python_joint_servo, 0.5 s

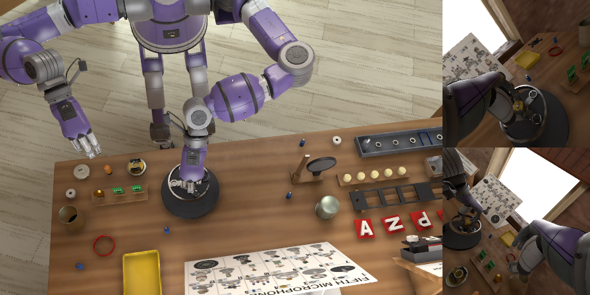R joints 69 76 -20 132 72 -70 30, 468 -245 243, 20 7 -98, 92 33 21, 36, tips 15 21 124, 24 72 125, 6 72 125, -10 40 66. L joints 118 27 -99 106 51 -68 75, 542 -5 99, 0 0 -100, -97 24 0, 19, tips 18 -28 124, 24 -63 126, 5 -60 125, -10 -41 57. Torso joints 402. Base. Camera 988 -13 1147, -45 10 -89, 16 99 3
right.servo_j([1.196, 1.324, -0.342, 2.305, 1.252, -1.219, 0.525])
right.gripper.move(0.036)
right.move_thumb(0.015, 0.021, 0.124)
right.move_index(0.024, 0.072, 0.125)
right.move_middle(0.006, 0.072, 0.125)
right.move_ring(-0.010, 0.040, 0.066)
left.servo_j([2.067, 0.470, -1.731, 1.850, 0.897, -1.190, 1.311])
left.gripper.move(0.019)
left.move_thumb(0.018, -0.028, 0.124)
left.move_index(0.024, -0.063, 0.126)
left.move_middle(0.005, -0.060, 0.125)
left.move_ring(-0.010, -0.041, 0.057)
torso.move(0.402)
base.move(0.000, 0.000, 0.000)

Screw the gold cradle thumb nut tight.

right.servo_j([1.195, 1.326, -0.341, 2.305, 1.253, -1.217, 0.525])
right.move_ring(-0.010, 0.040, 0.065)
left.servo_j([2.067, 0.500, -1.729, 1.847, 0.933, -1.101, 1.174])
left.gripper.move(0.004)
left.move_thumb(0.013, -0.053, 0.115)
left.move_index(0.021, -0.047, 0.120)
left.move_middle(0.006, -0.050, 0.120)
left.move_ring(-0.011, -0.043, 0.056)
